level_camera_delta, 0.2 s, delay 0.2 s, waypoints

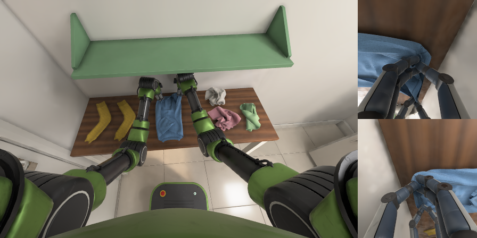R 3 674 615, -10 99 8, 4 8 -100, 0, tips 0 -4 145, 12 6 148, -12 3 147. L -117 700 600, 22 97 10, -13 -8 99, 0, tips 0 5 145, 12 -5 147, -12 1 145. Base. Camera 1531, 0 85 52, 100 0 0

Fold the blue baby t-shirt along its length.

R474499503500500505501t500523486i500479488m500481490 L503501500500500499501t500476485i500522488m500515491
